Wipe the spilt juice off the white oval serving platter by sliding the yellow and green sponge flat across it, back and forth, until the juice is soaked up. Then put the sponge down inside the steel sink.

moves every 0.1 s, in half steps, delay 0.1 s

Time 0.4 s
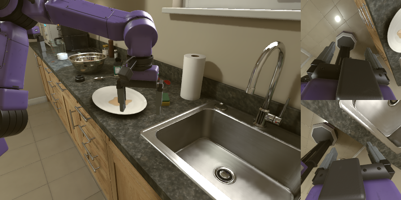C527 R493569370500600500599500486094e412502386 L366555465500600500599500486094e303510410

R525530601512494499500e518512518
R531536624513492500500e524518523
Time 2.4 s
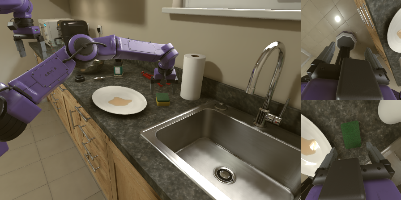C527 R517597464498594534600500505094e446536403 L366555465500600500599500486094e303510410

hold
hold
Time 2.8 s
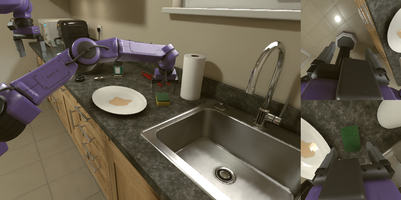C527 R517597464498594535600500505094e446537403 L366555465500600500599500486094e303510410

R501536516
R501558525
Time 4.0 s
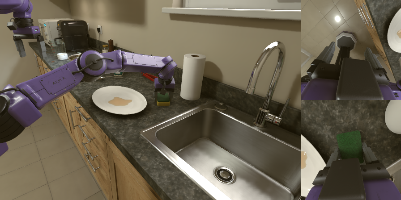C527 R518611470499594535600500504055e449547406 L366555465500600500599500486094e303510410

hold
hold
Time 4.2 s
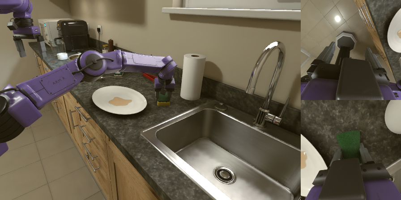C527 R518611470499594535600500504051e449547406 L366555465500600500599500486094e303510410

hold
hold
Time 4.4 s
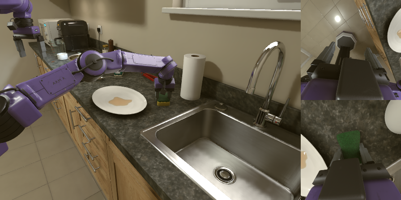C527 R518611470499594535600500504051e449547406 L366555465500600500599500486094e303510410

hold
Re509494491
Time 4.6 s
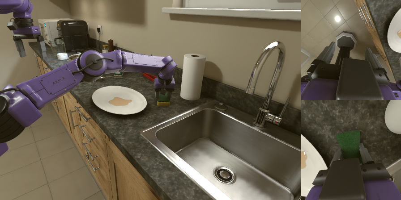C527 R518611470499594535600500504051e449547406 L366555465500600500599500486094e303510410

Re516488481
Re525484472
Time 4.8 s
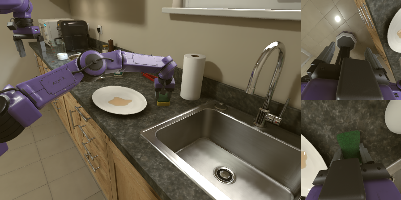C527 R518611470499594535600500504051e450546405 L366555465500600500599500486094e303510410

Re526486468
Re529490467
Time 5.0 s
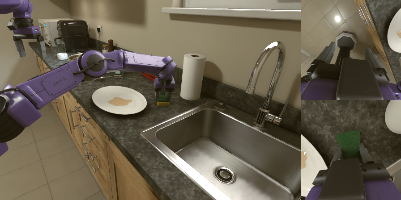C527 R518611470499594535600500504051e452545402 L366555465500600500599500486094e303510410

Re530492466
Re530496466
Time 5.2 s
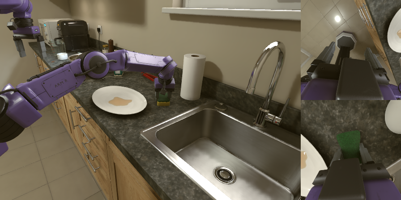C527 R518611470498594535600500504051e454544400 L366555465500600500599500486094e303510410

R500490500
R496468498e515482474
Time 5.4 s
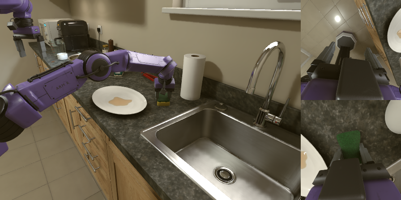C527 R518611470498594535600500504051e456544397 L366555465500600500599500486094e303510410

R486444498e501460476
R466426492500504500500e485426471
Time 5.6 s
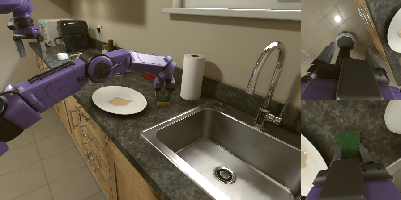C527 R518608470499594535600500504051e457542395 L366555465500600500599500486094e303510410

R452428488500510500500e470408470
R453446486500524500500e460410476
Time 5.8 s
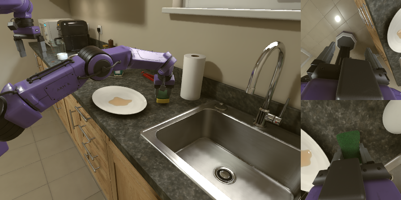C527 R515603470499594535600500503051e455535393 L366555465500600500599500486094e303510410

R458470486500536500500
R459488485500544500500
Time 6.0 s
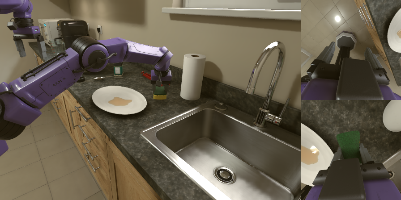C527 R511599469501594535600500498051e452529392 L366555465500600500599500486094e303510410

R454496485500548500500
R449498482500548500500
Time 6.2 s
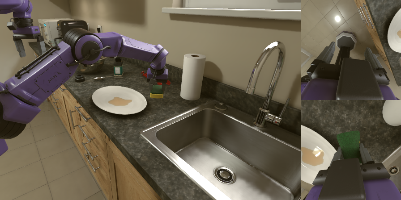C527 R508598468505594535599500486051e448524391 L366555465500600500599500486094e303510410

R443498479500550500500
R440500478499550502500
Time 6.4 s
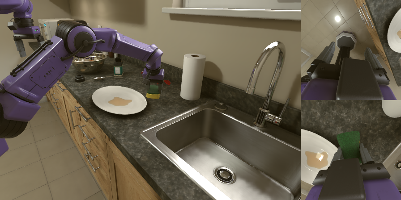C527 R505598467510593534596500473051e442519391 L366555465500600500599500486094e303510410

R440502478499550502500
R439502479499550502500
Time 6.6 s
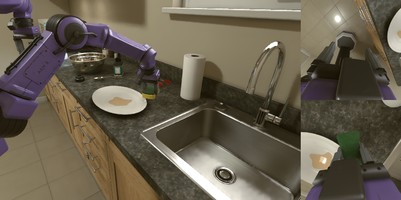C527 R500598465514593533592500461051e436515392 L366555465500600500599500486094e303510410

R441502480500550500500
R445500480500550500500
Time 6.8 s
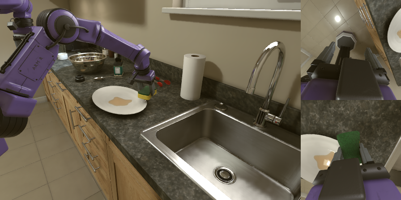C527 R494598464519594530584501446051e430512393 L366555465500600500599500486094e303510410

R451502481498548499500
R461502484498548499500
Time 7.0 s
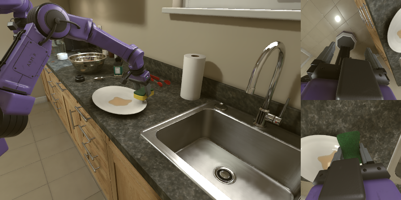C527 R491598463522594528579500438051e424510394 L366555465500600500599500486094e303510410

R460506485500544500500
R444518482500536500500
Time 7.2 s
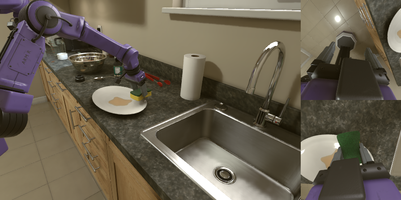C527 R488598461525594525570500429051e418510396 L366555465500600500599500486094e303510410

R430528480500524500500
R428538479
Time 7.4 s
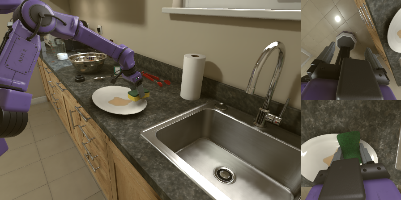C527 R484600460527593522563500422051e413510397 L366555465500600500599500486094e303510410

R440538482
R461528488
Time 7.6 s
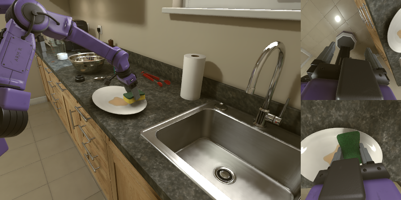C527 R477603458529593521560500420051e409509397 L365555465500600500599500486094e303510410

hold
hold
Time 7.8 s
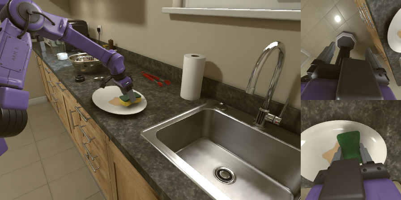C527 R476605458529593521560500420051e408509397 L366555465500600500599500486094e303510410

hold
hold
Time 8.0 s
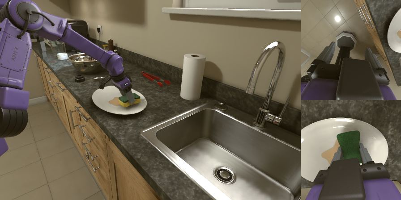C527 R475605458528593521560500420051e407509397 L366555465500600500599500486094e303510410

R496518503
R494532508
